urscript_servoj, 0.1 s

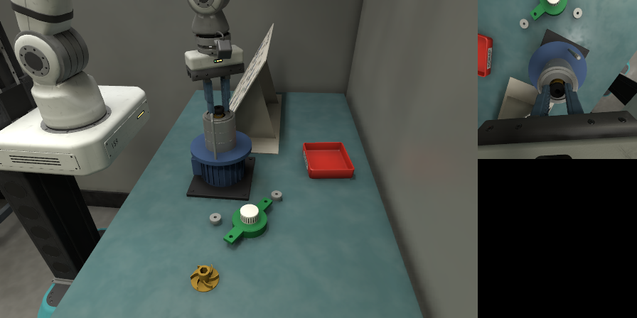R joints 3 11 131 0 38 -123, 434 -20 200, 0 0 -100, -86 -51 0, 24. Torso joints 496. Base. Camera 581 -628 491, -14 81 -57, 99 15 -3
servoj([0.0523, 0.1964, 2.2779, -0.0023, 0.6641, -2.1553])
rq_move(200)
set_torso([0.496])
set_base([0.000, 0.000, 0.0000])

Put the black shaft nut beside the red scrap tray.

servoj([0.0529, 0.1915, 2.2740, -0.0005, 0.6739, -2.6403])
rq_move(255)
